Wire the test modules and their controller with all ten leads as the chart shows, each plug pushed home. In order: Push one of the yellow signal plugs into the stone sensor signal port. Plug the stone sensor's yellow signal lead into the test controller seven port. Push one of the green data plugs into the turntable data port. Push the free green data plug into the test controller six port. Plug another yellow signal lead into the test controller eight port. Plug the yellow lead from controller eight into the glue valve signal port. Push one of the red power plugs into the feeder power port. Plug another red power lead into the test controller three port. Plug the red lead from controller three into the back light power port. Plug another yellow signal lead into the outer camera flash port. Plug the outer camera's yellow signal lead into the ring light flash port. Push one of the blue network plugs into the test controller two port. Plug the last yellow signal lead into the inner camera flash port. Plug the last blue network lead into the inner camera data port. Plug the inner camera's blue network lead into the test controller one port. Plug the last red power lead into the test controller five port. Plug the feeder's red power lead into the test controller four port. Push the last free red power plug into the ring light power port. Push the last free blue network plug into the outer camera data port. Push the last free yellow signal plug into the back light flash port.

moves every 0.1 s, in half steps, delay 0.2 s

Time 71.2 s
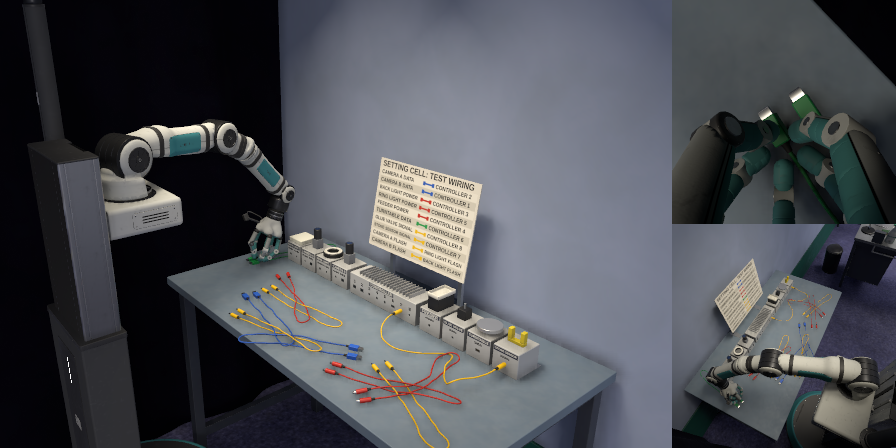C520 R430727783465591479578541547024t500480647i519494646m512516646r488516647l481494646e409604731

hold
Rt500502500i500501501m500500501r501500501l501500501
Rt500506500i496502501m498498501r503498501l504502501
R497502497i493503500m496495501l505502500
Rt500506500i494502500m497498501r503497501l506502500
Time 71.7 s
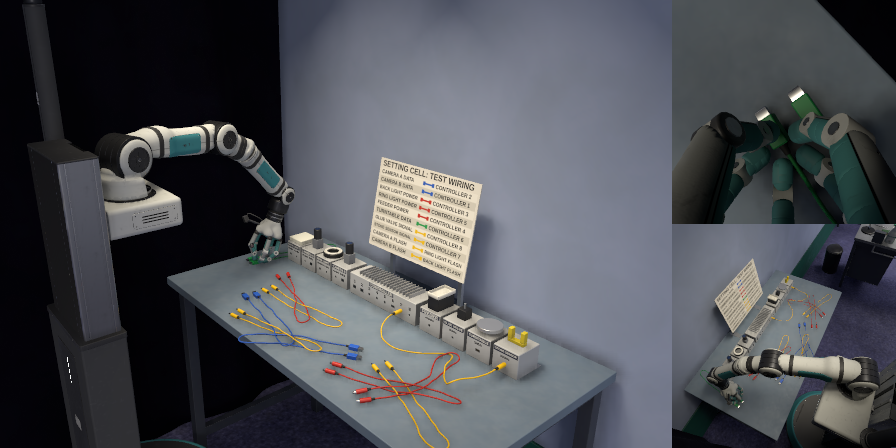C520 R430728783465592480579540547020t500481647i519494647m511514646r489514646l481494647e409605730

Rt500506499i494502499m497497500r503497500l506502499
Rt500504499i498500500l502500499
R499504496t500507496i493502496m496494496r504494496l508502495
Rt500509495i490503494m494492495r506492494l511503494
Rt500508496i490503495r506493495
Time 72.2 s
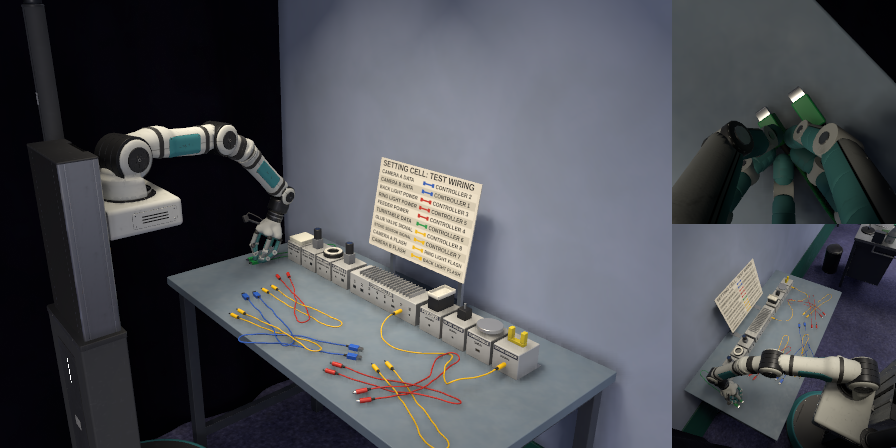C520 R430728783465591479578541547012t500485648i513496647m508511647r491511647l485496648e409605730

hold
Ri492503496
R499506496
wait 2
R497504497
R497502497
R499496496
R499488496
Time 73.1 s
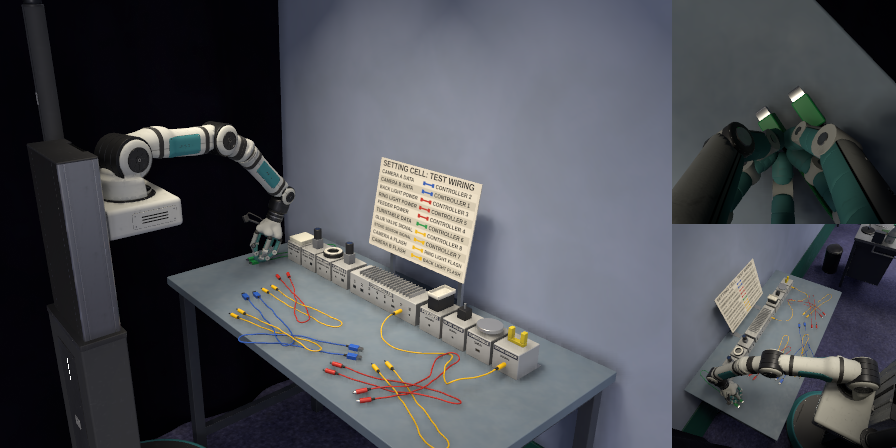C520 R430728783465591479578541547006t500489646i511496646m506508646r493508645l488496646e409605730

R499476496r505495496
R499460496t500505497i491503495m495493495r506494496l509503495
R499448498t500506497i490503494m494492495r506493495l510503495
R499438498t500507496i489503493m493491494r507492494l511504494
R499430496t500507496i488504492m493490493r507491493l512504493
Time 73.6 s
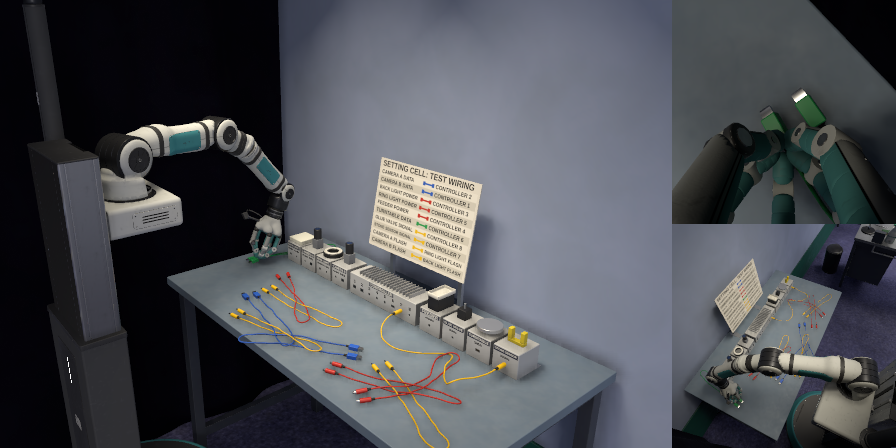C520 R430724783465591480579540547005t500490646i510497646m506508646r493509646l489497646e409600730

R499418496t500508496i487504492m492490492r508490493l512504492
R499416496
R499444498
hold
hold
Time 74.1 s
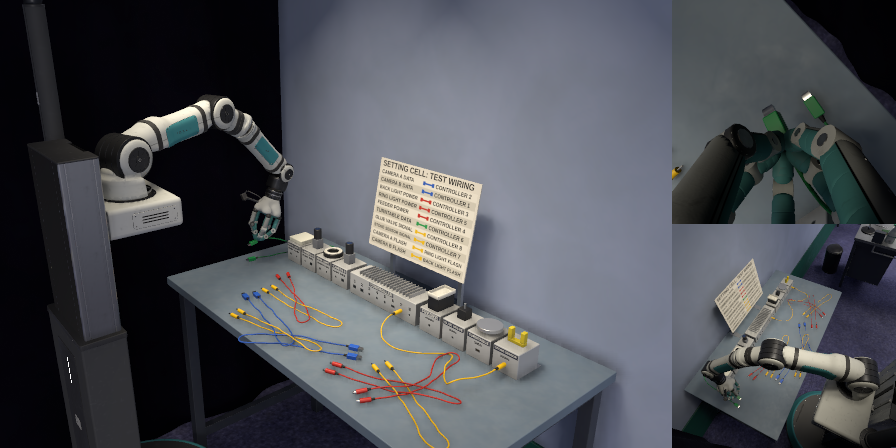C520 R430705783465592480579540547003t500491646i510497646m506508646r493508645l490497646e408583729

Rt500499500i499500500m499499500r501500500l501500500
Rt500503498i494502497m496495497r504496497l506502497
Rt500508496i489504493m493491493r507491493l511504493
Rt500509495i487504492m493489492r507490493l513504492
Rr507490493
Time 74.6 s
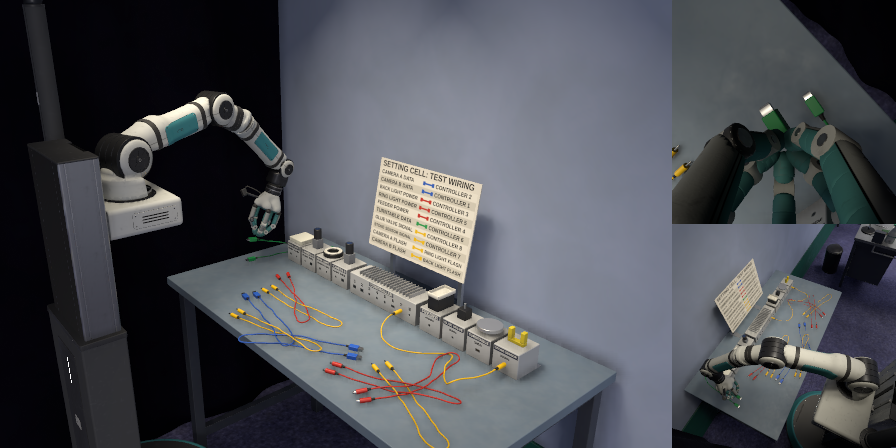C520 R430702783465591479579541547005t500489646i510497646m505509646r494509646l489496646e408582729

Rt500508495
Rt500502499i496501497m498497498r502498498l504501498
Rt500501499i497501498m498498499r501498499l502501499
Ri497501498
R493496490500502500500l503502498
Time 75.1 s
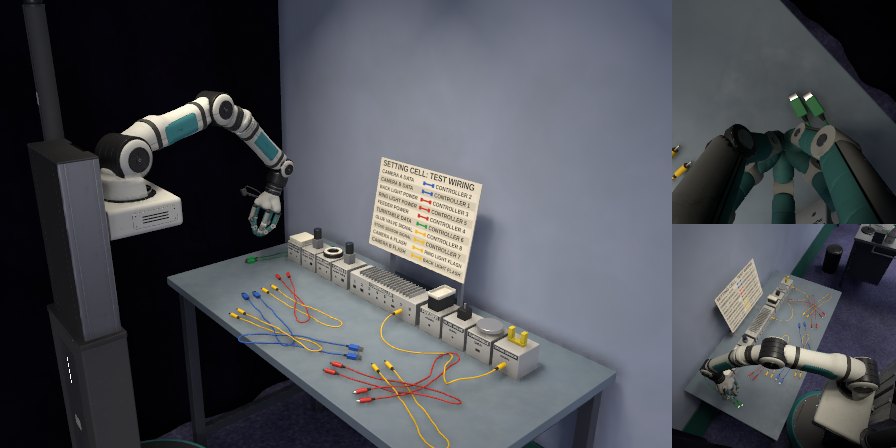C520 R430702783465591479579541547003t500491646i510497646m505508646r494508645l490497646e408582729

R478494475500506500500
R461490455501512502500
R446486433499518502500r502497498
R444482417499526504500
R453482406499534504500
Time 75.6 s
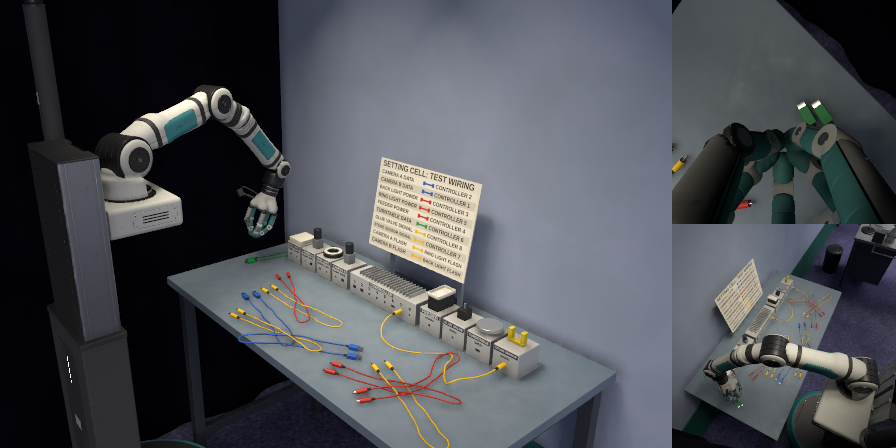C520 R426702778464591481580541543005t500490646i511497646m506509646r493509646l489497646e407575727

R471482398500540506500
R491484392500546508500
R510484393500552508500
R527486394500554508500
R540486398500554508500
